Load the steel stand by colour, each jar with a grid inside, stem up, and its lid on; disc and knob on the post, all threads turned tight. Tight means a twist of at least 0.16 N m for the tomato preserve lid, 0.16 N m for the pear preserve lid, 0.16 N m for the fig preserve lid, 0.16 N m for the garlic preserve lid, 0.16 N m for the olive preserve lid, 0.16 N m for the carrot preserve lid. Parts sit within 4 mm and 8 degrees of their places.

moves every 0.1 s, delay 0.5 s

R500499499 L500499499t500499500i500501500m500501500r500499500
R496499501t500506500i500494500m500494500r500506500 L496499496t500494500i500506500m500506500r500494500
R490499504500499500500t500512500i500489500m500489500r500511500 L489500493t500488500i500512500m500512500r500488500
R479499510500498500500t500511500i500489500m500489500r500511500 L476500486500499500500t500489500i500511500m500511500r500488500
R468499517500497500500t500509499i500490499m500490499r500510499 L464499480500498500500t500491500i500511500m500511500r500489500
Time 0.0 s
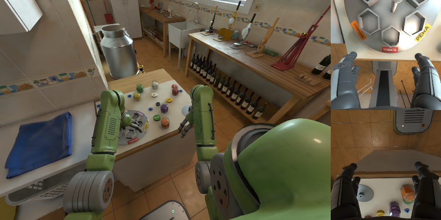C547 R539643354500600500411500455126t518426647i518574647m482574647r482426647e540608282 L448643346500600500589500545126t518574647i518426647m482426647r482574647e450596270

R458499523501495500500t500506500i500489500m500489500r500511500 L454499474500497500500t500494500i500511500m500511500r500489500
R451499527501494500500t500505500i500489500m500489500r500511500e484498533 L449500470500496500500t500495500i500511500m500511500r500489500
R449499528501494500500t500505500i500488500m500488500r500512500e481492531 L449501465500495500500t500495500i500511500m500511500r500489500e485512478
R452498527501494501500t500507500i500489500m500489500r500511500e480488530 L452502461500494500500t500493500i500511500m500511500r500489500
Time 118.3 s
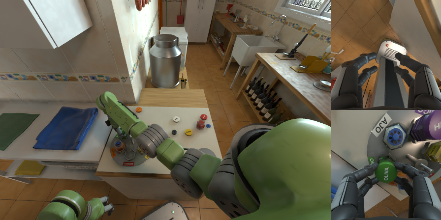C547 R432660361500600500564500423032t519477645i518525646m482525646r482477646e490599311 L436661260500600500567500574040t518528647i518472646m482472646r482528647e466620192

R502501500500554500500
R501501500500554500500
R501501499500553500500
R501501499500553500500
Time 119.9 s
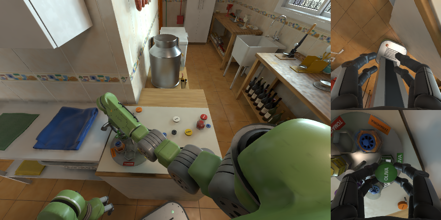C547 R432661361500600500417500556032t519477645i518525646m482525646r482477646e490608311 L436661260500600500567500574040t518528647i518472646m482472646r482528647e466620192

Rt500516495i501477492m501476492r501523491
R501499500t500505499i500492498m500492498r500508498
Rt500499500i500501500m500501500r500500501
Rt500499500i500501500m500501500r500499500
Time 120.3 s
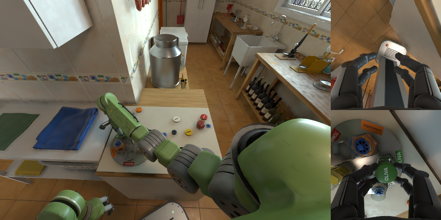C547 R432661361500600500427500569032t519477645i518525646m482525646r482477646e490609311 L436661260500600500567500574040t518528647i518472646m482472646r482528647e466620192

R501499500500502500500t500499500i500501500m500501500r500499500
Rt500499500i500501500m500502500r500499500
R501498500t500495500i500505500m500505500r500493500
R502495500t500491500i500508500m500507500r500490500
R502490499i500508500r500491500
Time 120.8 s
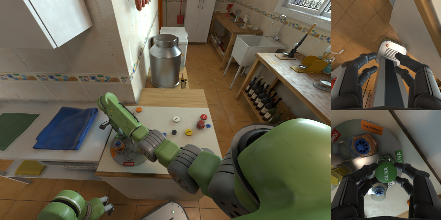C547 R432661361500600500428500569036t519474646i518527646m482527646r482475646e490609311 L436661260500600500567500574040t518528647i518472646m482472646r482528647e466620192

R504484500t500496500i500504500r500496500
R512477503500499500500e504493502
R524474508500498500500
R541482514500496500500
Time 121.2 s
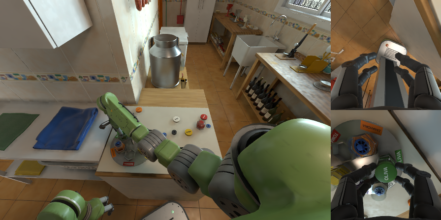C547 R432661361500600500428500570043t519471646i518530646m482530646r482471646e490609311 L436661260500600500567500574040t518528647i518472646m482472646r482528647e466620192

R555494519500495499500
R563500521500493499500
R565502520500490499500
R566503519499488500500
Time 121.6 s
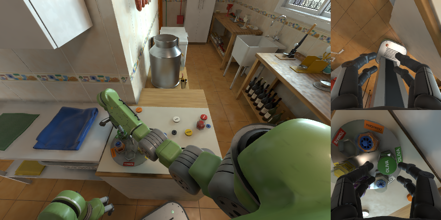C547 R436654362500600500428500569054t519465646i518535646m482534646r482465646e491608311 L436662259500600500567500574040t518528647i518472646m482472646r482528647e466621191

R566503517499486499500
R566503515500484499500
R566503514500482499500
R566503513500480499500
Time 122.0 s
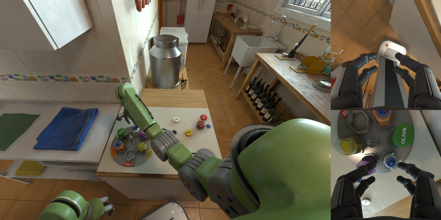C547 R457652370499600501422499563054t519465646i518535646m482534646r482465646e502611312 L436662260500600500567500574040t518528647i518472646m482472646r482528647e466620191

R567504511500479499500
R567504509500479499500
R567503508500479499500
R566503506500480499500
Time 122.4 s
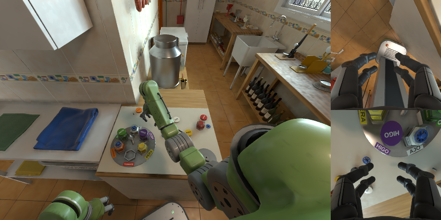C547 R484653377499600500411499546054t519465646i518535646m482534646r482465646e516614312 L436662259500600500567500574040t518528647i518472646m482472646r482528647e466620191

R566503504500481499500
R566502503500483499500
R566502502500485499500
R562502500501487499500
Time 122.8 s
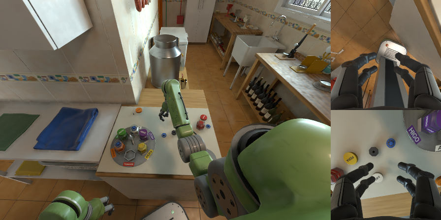C547 R511654382499600500402499518054t519465646i518535646m482534646r482465646e528615310 L436662260500600500567500574040t518528647i518472646m482472646r482528647e465620191

R556502499501488499500
R544502498500491499500
R531501498500493499500
R519500498500496500500
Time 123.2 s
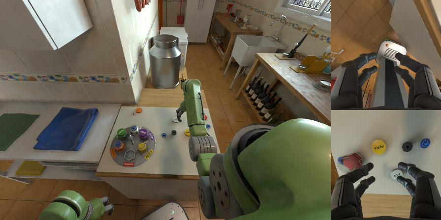C547 R538656384499600500400499492054t519465646i518535646m482534646r482465646e538614310 L436662260500600500567500574040t518528647i518472646m482472646r482528647e465620191

R512499498500497500500
R506499498
hold
hold
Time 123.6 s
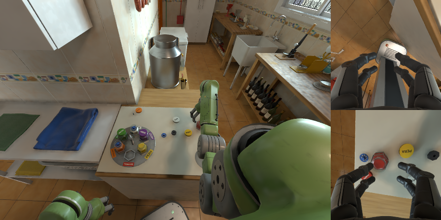C547 R559657384500600500403500477054t519465646i518535646m482534646r482465646e546612310 L436662260500600500567500574040t518528647i518472646m482472646r482528647e465620192

hold
hold
hold
R498499499
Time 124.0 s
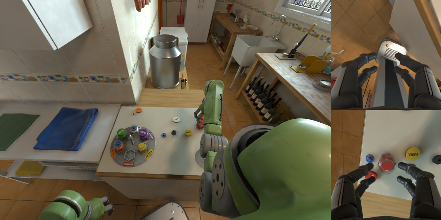C547 R564657384499600500404499473054t519465646i518535646m482534646r482465646e549612310 L436662260500600500567500574040t518528647i518472646m482472646r482528647e465620191

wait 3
R499503498t500504500i500496500m500496500r500505500
R498508497
R498514497t500504500i500496500m500496500r500505500
R499517498t500504500i500496500m500496500r500505500
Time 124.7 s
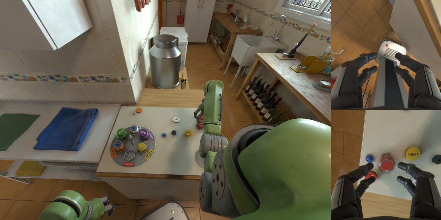C547 R563657384500600500404500473054t519465646i518535646m482534646r482465646e549612310 L436662260500600500567500574040t518528647i518472646m482472646r482528647e465620191

R499514499t500504500i500496500m500496500r500505500
R500508499t500504500i500496500m500496500r500505500
Rt500504500i500496500m500496500r500505500
Rt500504500i500496500m500496500r500505500
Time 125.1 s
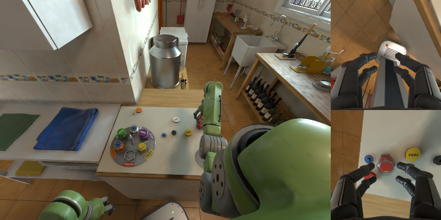C547 R563659384500600500404500473048t519468646i518532646m482532646r482469646e549613310 L436662260500600500567500574040t518528647i518472646m482472646r482528647e465620191

Rt500504500i500496500m500496500r500505500
Rt500504500i500496500m500496500r500505500
Rt500504500i500496500m500496500r500501500
Rt500504501i500496501m500496501r500499500
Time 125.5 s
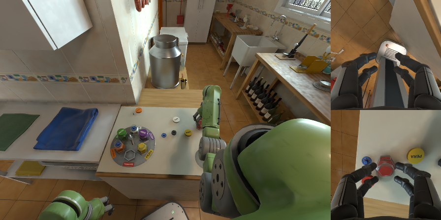C547 R563665383500600500404500473039t519473646i518528646m482527646r482475646e548616309 L436662260500600500567500574040t518528647i518472646m482472646r482528647e465620191

Rt500499501i500501501m500496501
Rt500501500i500499500m500499500r500502500
Rt500511496i500485495m500487495r500516495
Rt500520492i500474489m500477489r500527489
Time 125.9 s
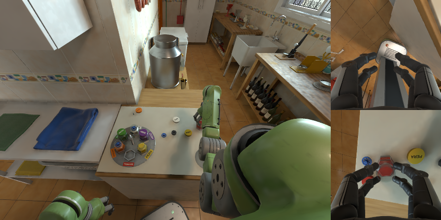C547 R563665383500600500404500473029t519478646i518524646m482523646r482479647e548616309 L436662260500600500567500574040t518528647i518472646m482472646r482528647e465620191

Rt499519492i500475489m500475489r500526488
R499498499r500524489
R496493497
R491488495r500523490
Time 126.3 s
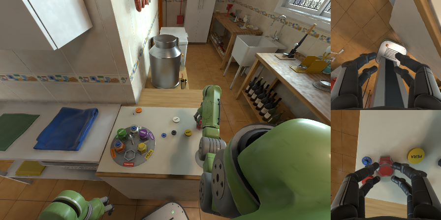C547 R563665383500600500404500473028t519478647i518522647m482520647r482478647e548616309 L436662260500600500567500574040t518528647i518472646m482472646r482528647e465620191

R477484488
R462482482
R449482475500499499500t499519492i500473488m500474488r500526488
R442481473t499521490i500470485m500471485r500530485
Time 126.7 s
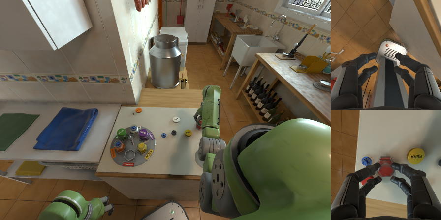C547 R563665383500600500404500473022t519482646i518520646m482518646r482482646e548616309 L436662260500600500567500574040t518528647i518472646m482472646r482528647e465620191

R439481471500499500500t499523489i500467483m500468483r500533483
R439481472500498501500
R440482472499498501500
R440483472499497501500
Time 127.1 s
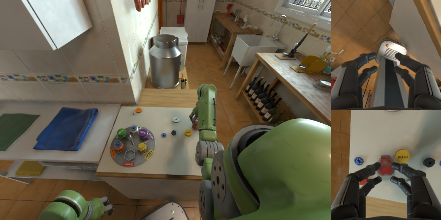C547 R552659378500600500404500473021t519482646i518519646m482518645r482482646e545616305 L436662260500600500567500574040t518528647i518472646m482472646r482528647e465620191

R439483472499497501500
R438482473499496501500
R437482474499496501500
R437482475500496501500
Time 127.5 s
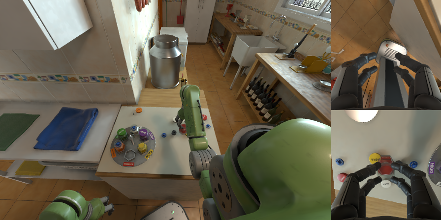C547 R527652367501600501404501471020t520483645i518519645m482517645r482483645e537615295 L436662260500600500567500574040t518528647i518472646m482472646r482528647e465620192

R438483476500496500500
R438483476499496500500
R438484474499496501500
R438487472500497502500
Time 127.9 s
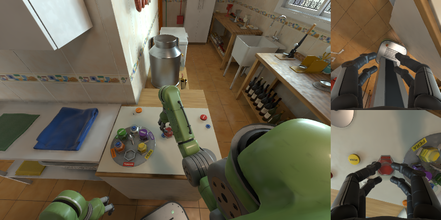C547 R502645356501600500406501466020t520483645i518519645m482517645r482483645e531611290 L436662260500600500567500574040t518528647i518472646m482472646r482528647e465620192

R441498469500497501500
R446510468500497501500e474506497
R458527473500497501500t497523489i501467484m501468483r501532483e482512495
R471538481i501467484m501468483r501532483e490518494 Le500500500
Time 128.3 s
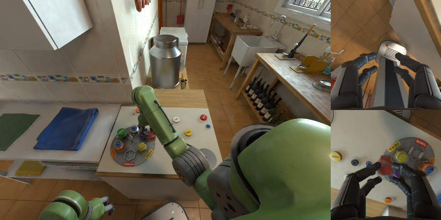C547 R477638346501600500408501461020t520483645i518519645m482517645r482483645e523604290 L436662260500600500567500574040t518528647i518472646m482472646r482528647e465620192

R485538489500499501500i501467484m501468483r501532483
R495530495500499502500i501468483m501468482r501532483
R500520499i501468483m501468482r501532483
R501513500500499501500i501468483m501468482r501532483
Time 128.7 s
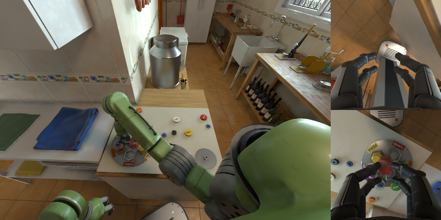C547 R454639334501600500410501457020t520483645i518519645m482517645r482483645e512602290 L436661260500600500567500574040t518528647i518472646m482472646r482528647e466620192

R501505499i501468483m501468482r501532483
Ri502468483m502468482r502532483
R501499499i502468483m502468482r502532483
Ri502468483m502468482r502532483
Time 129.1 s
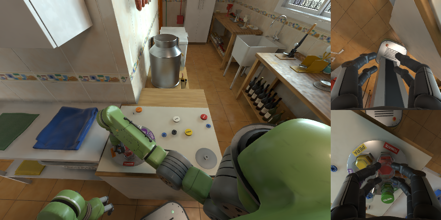C547 R448653330501600500411501455020t520483646i518519645m482517645r482483645e509609288 L436660260500600500567500574040t518528647i518472646m482472646r482528647e466619192

Ri502468483m502468482r502532483
Ri502468484m502468482r502532483
Ri502468484m502468482r502532483
R502499500i502468484m502468482r502532483
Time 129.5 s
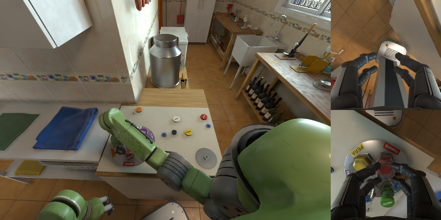C547 R448655331500600500411500455020t520483646i518519645m482517645r482483645e510611288 L436660260500600500567500574040t518528647i518472646m482472646r482528647e466619192

Ri502468484m502468482r502532483
Ri502468484m502468482r502532483
Ri502468484m502468482r502532483
Ri502468484m502468482r502532483
R501500499500499500500i502468484m502468482r502532483
R501501498500498500500i502468484m502468482r502532483
R501504498500497500500i502468484m502468482r502532483
